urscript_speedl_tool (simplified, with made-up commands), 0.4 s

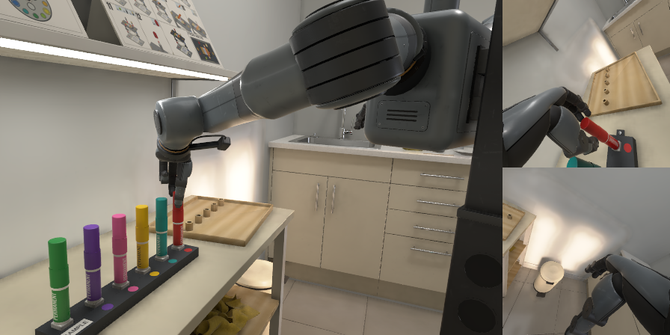R 445 76 1306, 0 100 0, -70 0 71, 96, tips 17 -13 122, 29 106 123, 6 107 125, -18 107 121. L -153 210 762, -8 99 15, 25 17 -95, 40, tips 17 -19 124, 26 -75 125, 6 -75 125, -13 -40 66. Base. Camera 358, 1 18 98, 100 -4 0

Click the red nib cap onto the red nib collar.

right: speedl(in_tool([0.000, 0.000, 0.000, 0.00, 0.00, 0.00]), a=5)
right: rq_move(0)
right: set_thumb([0.000, 0.000, 0.000])
right: set_index([0.000, 0.000, 0.000])
right: set_middle([0.000, 0.000, 0.000])
right: set_ring([0.000, 0.000, 0.000])
left: speedl(in_tool([0.000, 0.002, 0.001, -0.05, -0.15, -0.78]), a=5)
left: rq_move(149)
left: set_thumb([0.000, 0.000, 0.000])
left: set_index([0.000, 0.000, 0.000])
left: set_middle([0.000, 0.000, 0.000])
left: set_ring([0.000, 0.000, 0.000])
set_base([0.000, 0.000, 0.000])
